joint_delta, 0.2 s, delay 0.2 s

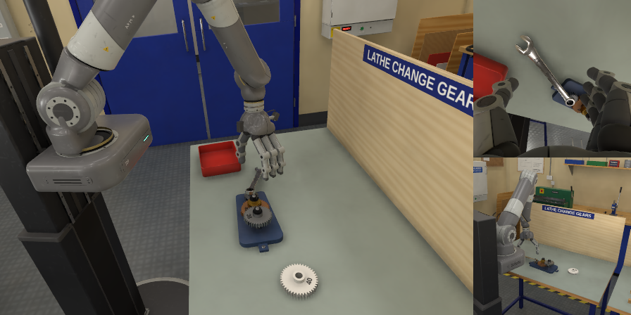R joints -13 37 24 118 -49 46 97, 455 212 79, 0 -17 -99, 71 -70 12, 127, tips 0 -78 176, 30 73 178, 0 73 178, -30 73 178. Torso joints 860. Base. Camera 544 -642 619, -15 85 -51, 99 12 -9

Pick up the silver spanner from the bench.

R469466422526646421864473t500512500i500481500m500481500r500481500 B500500500
